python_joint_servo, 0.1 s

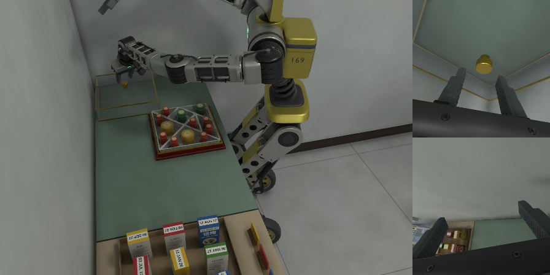R joints 112 4 -74 60 94 -56 41, 570 139 1270, 51 70 -50, 52 -71 -47, 110. L joints 81 -3 -85 41 82 -62 -3, 627 -57 877, 29 -30 -91, 71 70 0, 47. Torso joints 375. Base. Camera 175 1198 1720, 6 -73 -68, -100 -7 0
right.servo_j([1.957, 0.072, -1.290, 1.046, 1.634, -0.977, 0.714])
right.gripper.move(0.110)
left.servo_j([1.420, -0.045, -1.488, 0.710, 1.429, -1.078, -0.046])
left.gripper.move(0.047)
torso.move(0.375)
base.move(0.000, 0.000, 0.000)

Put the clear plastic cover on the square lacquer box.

right.servo_j([1.956, 0.071, -1.290, 1.045, 1.634, -0.977, 0.713])
left.servo_j([1.405, -0.051, -1.488, 0.692, 1.425, -1.066, -0.060])
